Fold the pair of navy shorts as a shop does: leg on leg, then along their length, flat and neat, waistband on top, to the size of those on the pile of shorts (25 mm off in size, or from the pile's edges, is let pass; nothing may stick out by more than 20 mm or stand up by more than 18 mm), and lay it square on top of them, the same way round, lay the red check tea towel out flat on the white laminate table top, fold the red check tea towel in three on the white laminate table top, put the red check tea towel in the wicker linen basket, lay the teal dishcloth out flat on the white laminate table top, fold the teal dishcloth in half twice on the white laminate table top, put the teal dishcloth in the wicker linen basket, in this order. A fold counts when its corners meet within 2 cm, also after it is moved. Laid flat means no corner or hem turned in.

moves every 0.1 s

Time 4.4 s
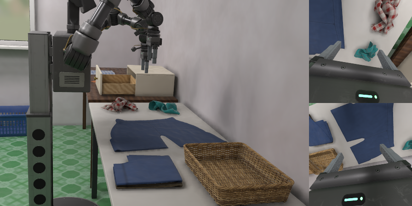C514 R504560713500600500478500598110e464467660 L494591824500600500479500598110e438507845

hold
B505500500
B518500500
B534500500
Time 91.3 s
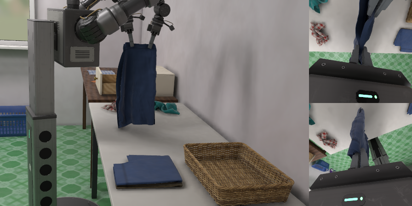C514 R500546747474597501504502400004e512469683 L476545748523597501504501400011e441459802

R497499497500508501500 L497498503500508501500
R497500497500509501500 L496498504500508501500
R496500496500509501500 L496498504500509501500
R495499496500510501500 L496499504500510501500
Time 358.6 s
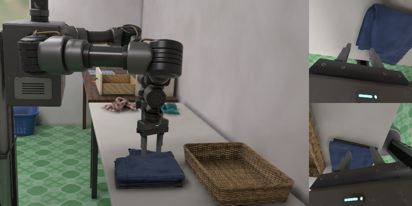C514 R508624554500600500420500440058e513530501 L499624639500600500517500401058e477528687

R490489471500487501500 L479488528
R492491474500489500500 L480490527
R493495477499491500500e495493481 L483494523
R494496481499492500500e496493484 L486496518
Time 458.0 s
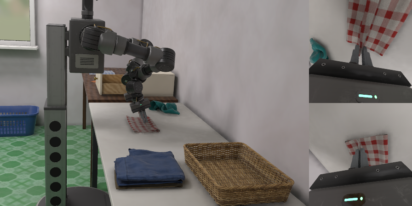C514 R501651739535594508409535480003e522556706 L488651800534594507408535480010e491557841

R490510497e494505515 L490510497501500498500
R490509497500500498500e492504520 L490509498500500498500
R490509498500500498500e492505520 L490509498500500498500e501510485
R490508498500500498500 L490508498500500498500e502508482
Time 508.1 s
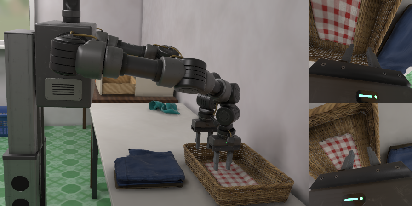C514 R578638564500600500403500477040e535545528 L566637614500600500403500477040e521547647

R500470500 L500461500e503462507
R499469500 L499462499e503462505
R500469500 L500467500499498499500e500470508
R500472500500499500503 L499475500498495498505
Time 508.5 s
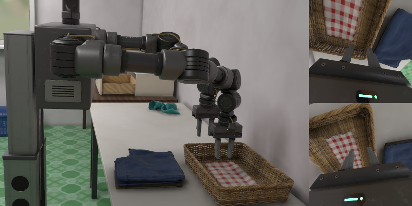C514 R578625564501600500403501477040e536537524 L566622614501600499403501475040e522532650

R500474500500496500500 L500479499496490496500
R497479499499492500505e501480495 L498485497494486495508
R497478497499488499500e500473493 L497484495493485494500
R495479494498486498500e499472492 L495484494493484494504
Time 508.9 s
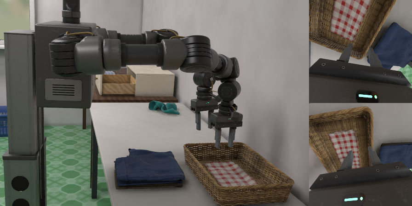C514 R577616563502600499407501464045e537527522 L565615612510599492410505456052e520529660

R493480491498486498500 L493485493493484494500
R490481490499486498505 L490487491494484494503
R488481488499486499500 L488487490494484494500
R486482485498485499500 L487488489493483493504
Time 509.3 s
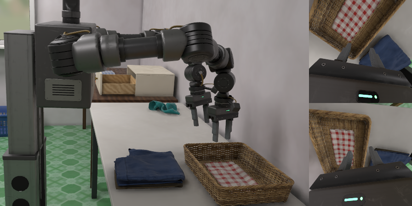C514 R572607559505600497416503445050e536518515 L561609608522597486424508435059e518529669

R484484484498485498500 L485489489493483493500
R483485483499486498505 L483491488493484494503
R481487481499486499500 L482491487493485494500
R480489480498486499500 L482493486494485494503
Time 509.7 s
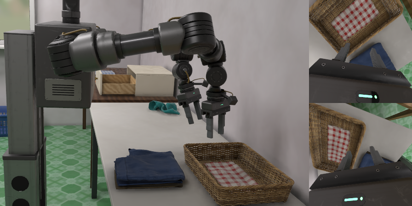C514 R564601551509600496430504428055e534511504 L553605604535592483442507419065e516530673

R480490480498487499500 L482494486494485495500e503491491
R479492479499488499504 L480495486494485495503e504484486
R479494479499488499500 L480495487494486495500e505480480
R479496479499488499500 L479497486495487495500e506480474
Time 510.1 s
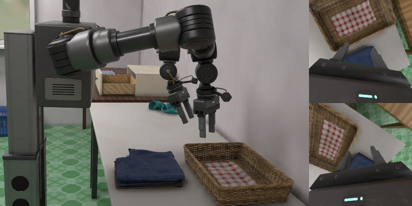C514 R556598543512599496445503417059e532506493 L545603598545588484461503408068e518524668

R480497480499489499500 L481498487495488495500e505478471
R482498482499491499500 L483499489496489496500e504478468
R488499489499495499500 L490499494498493498500
R496499497 L496499498499497500503
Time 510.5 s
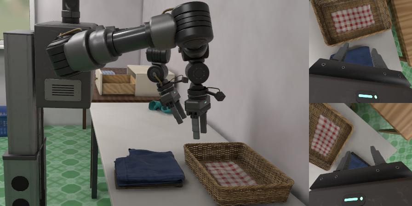C514 R549597536514599497454504411059e529505485 L539602594551585486473500404068e519516656

hold
L501501502500500500500
hold
hold
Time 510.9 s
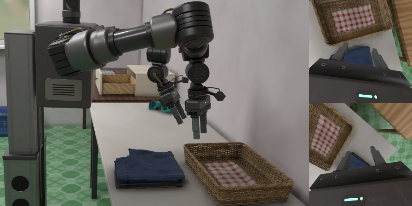C514 R550598537514599496454503411059e529505485 L539603594551585486474500404071e519516656

hold
hold
R500500500 L500500500 B500500501
B500500504
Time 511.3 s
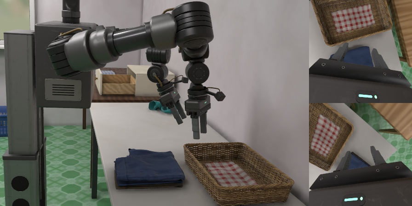C514 R549598537514599497454503411059e529505485 L539603594551585486474500403071e519516656

B500500509
B500500516
B500500523
B500500529
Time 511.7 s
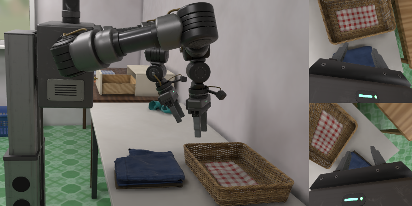C514 R551598544514599497459503409059e533505490 L538603600552585489479500402071e516516660

R500500502 L499500502 B500500535
B500500541
B500500547
B500500552
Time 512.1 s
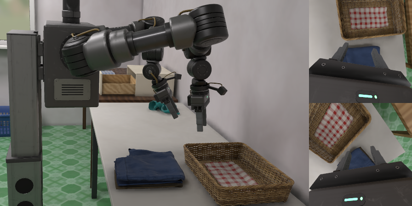C514 R554598561514599499471503404059e542505504 L533603616553585496492500400071e505516671

R499499501 B500500557
L500500501 B500500562
B500500566
R500500501 B500500571
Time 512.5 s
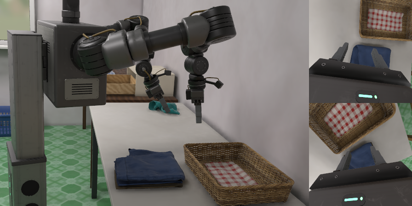C514 R554598588514599502489503401059e552505528 L524603637553585506511500401071e486516686

B500500575
L499499501 B500500576
B500500579
R499499500500499500500 B500500582
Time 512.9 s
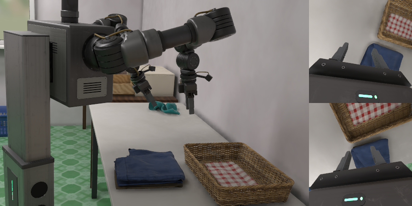C514 R547598619513599505513503401059e559505560 L506602660550585518533500406071e458516698

B500500584
L499500500 B500500585
B500500585
B500500586
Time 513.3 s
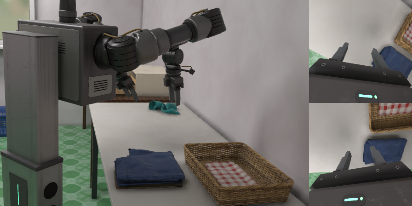C514 R531598650511599508538503408059e558505596 L481603680544585530556500417071e426516705

B500500587
B500500585
B500500583
B500500581
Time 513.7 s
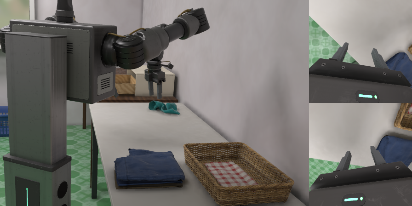C514 R508598677509599511560503420059e548505631 L452603693535585540575500434071e392516702

B500500581
B500500576
B500500572
B500500569
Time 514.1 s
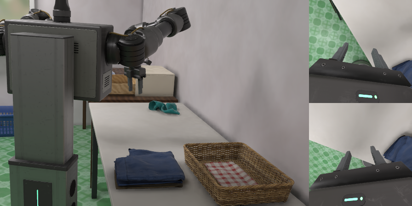C514 R483598694506599512577503436059e531505660 L425603697525585547588500453071e363516693

R501500499 B500500566
B500500562
B500500556
L501500500 B500500551
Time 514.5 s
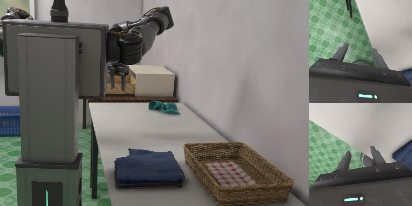C514 R460598704504599513587503451059e513505680 L402603697516585551595500469071e342516681

B500500545
B500500540
R502500500500501500500 B500500534
B500500527
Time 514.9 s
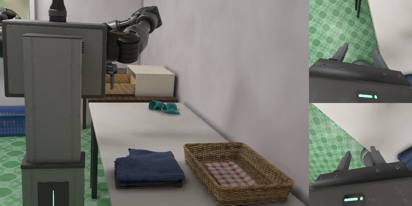C514 R445598708503599514592503460059e500505691 L389603694511585552598500480071e330516671

B500500521
B500500515
R501500499 L502500500 B500500508
B501500502
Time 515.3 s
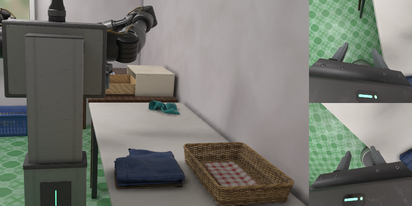C514 R440598709502599514593503464059e494505694 L384603693509585553599500484071e325516667

B505500500
B511500500
B517500499
B524500499
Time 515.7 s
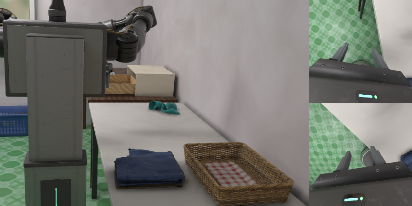C514 R439597714502599514593503464059e493505698 L384602698508585553599500484071e325516671

B530500500
B535500500
B540500500
B546500500
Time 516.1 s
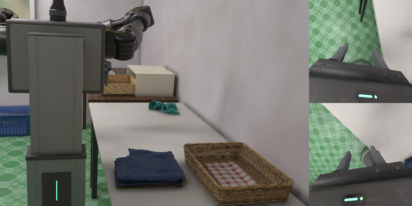C514 R436597727502599514593503464059e490505713 L381602711508585553599500484071e321516685

B550500500
R500501502 B554500500
B559500500
B563500500
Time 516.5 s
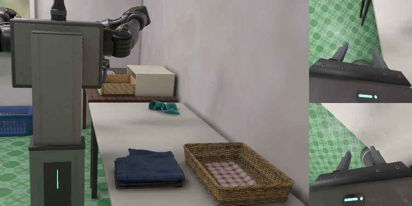C514 R431597753502599514593503464059e485505735 L375602737508585553599500484071e316516708

B566500500
B568500500
B569500500
L500499499 B571500500
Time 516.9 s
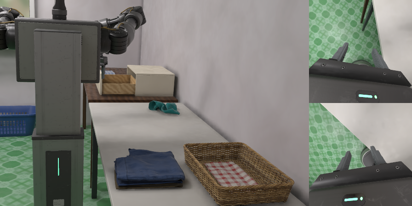C514 R425598778502599514593503464059e479505764 L369603763509585553599500484071e310516736

B572500500
B573500500
B573500500
B572500500
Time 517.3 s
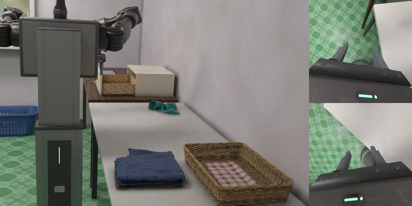C514 R417598813502599514593503464059e472505794 L361603797509585552599500484071e303516767

B571500500
B571500500
B568500500
B564500500
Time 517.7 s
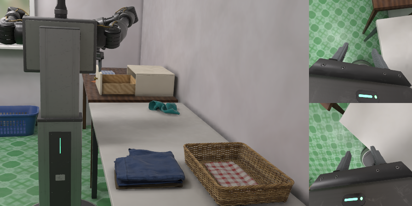C514 R411598842502599514593503464059e465505824 L355603826509585552599500484071e296516796

B561500500
B558500500
B554500500
B549500500
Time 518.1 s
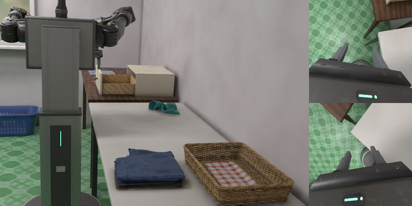C514 R405598866502599514593503464059e459505848 L349603850509585552599500484071e291516821

B544500500
B540500500
B534500500
B528500500
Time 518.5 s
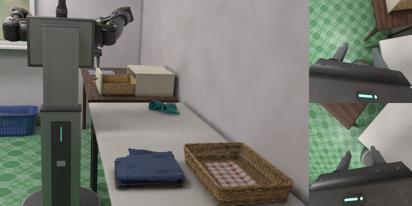C514 R402598882502599514593503464059e456505865 L346603866509585552599500484071e287516838

B522500500
B516500500
B510500500
hold
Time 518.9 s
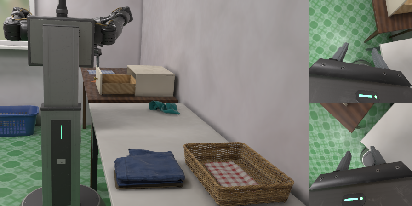C514 R400598888502599514593503464059e454505873 L344603872509585552599500484071e285516845

B501500496
B502500488
B504500479
B505500470
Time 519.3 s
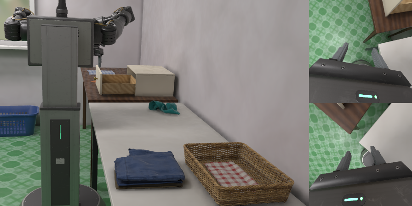C514 R406597887503599514591503460059e457505871 L349602874511585552598500480071e288516849

L502501502500501500500 B506500462
R502500500 B508500455
B509500448
B510500441
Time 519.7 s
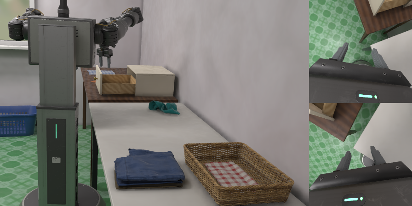C514 R424598885505599513585503447059e472505863 L366602880519585550594500465071e300517863

L501500500 B510499435
B512499430
B513499426
R501500499 B513499422
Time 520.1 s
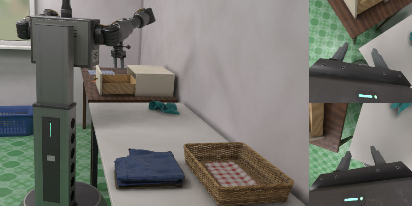C514 R447598879507599512574503432059e492505846 L389603884528585546586500449071e324517881

B513499419
B514499418
B514499417
B514499416
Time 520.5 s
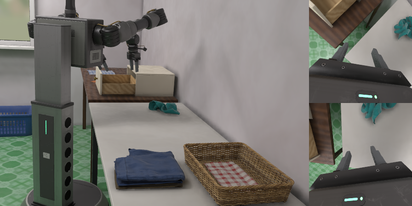C514 R479598861510599510552503415059e511505820 L425603882539585536568500427071e357517896

B514499418
B514499420
B513499422
B512499427
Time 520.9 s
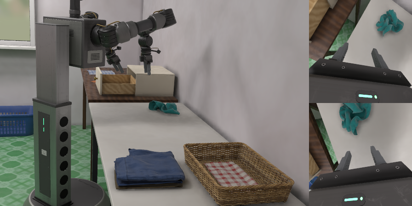C514 R501598840512599507530503405059e523505792 L454603873546585526549500413071e391517903

B512499431
R499499500 B511499436
B510499442
B508499450
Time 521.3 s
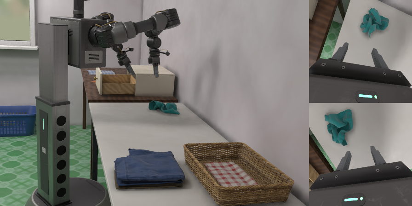C514 R515598820513599505512503401059e527505768 L474603861550585517532500405071e420517902

B507499457
B506500464
R499499501 B505500472
R499500502 L499500501 B504500480
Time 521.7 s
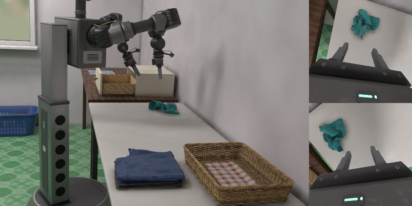C514 R520598808514599503502503400059e527505754 L484603853552585512522500403071e436517899

B502500489
L499500502
hold
hold
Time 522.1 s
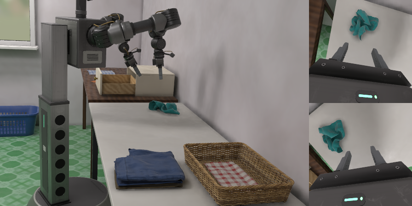C514 R521598807514599503501503400059e527505751 L485603853552585511521500402071e438517898

hold
hold
hold
R500504500e500504500 L500504500e500504500
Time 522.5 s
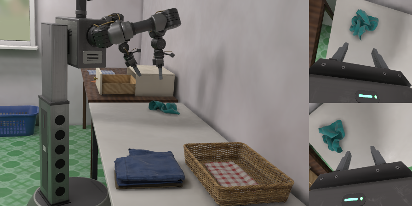C514 R521598807514599503501503400059e527505752 L485603853552585511521500402071e438517898

R499511500e500511500 L499511500e500511500
R499519500e500519500 L499519500e500519500
R500525500e501524500 L500525500e500525500
R501527500e501526501 L501527500e501527500
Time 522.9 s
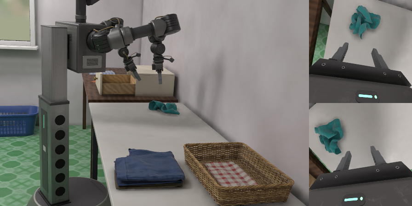C514 R521607807514599503501503400059e527512752 L485612853552585511521500402071e438524899

R501524500e501523501 L501524500e501524500
R500518500e500519500 L500518500e500518500
R499517500e500518500 L499517500e500517500
R499517500e500518500 L499517500e500518500
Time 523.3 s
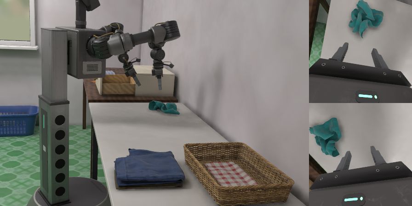C514 R521614807514599503501503400059e527521752 L485619853552585511521500402071e438533899

R500516500e499516500 L500516500e500516500
R500510500e498512498 L500510500e499510500
hold
hold
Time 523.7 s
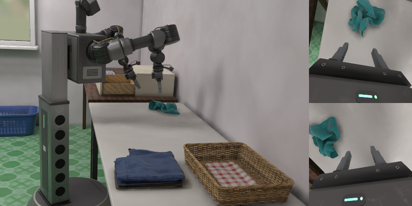C514 R521619807514599503501503400059e527526751 L485624853552585511521500402071e438538898

hold
hold
hold
L502508499501500497497
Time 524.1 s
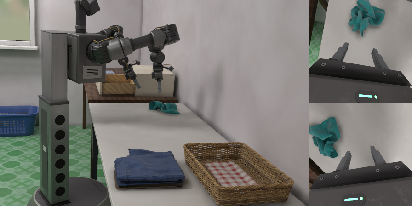C514 R521619807514599503501503400059e527526752 L485624853552585511521500402071e438538899

L503515498502500493495
R500500500 L505522497503500489500
L507526498503500487495
L510529499503500485495
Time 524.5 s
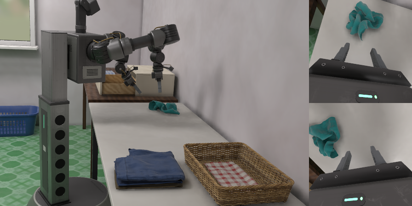C514 R521619807514599503501503400059e527526752 L487632852563576514521500402064e441548896

L512530500503500484495
L512528500503500485495e497539502
L512526501503500487500e500518498
L515524504503500490500e510493484
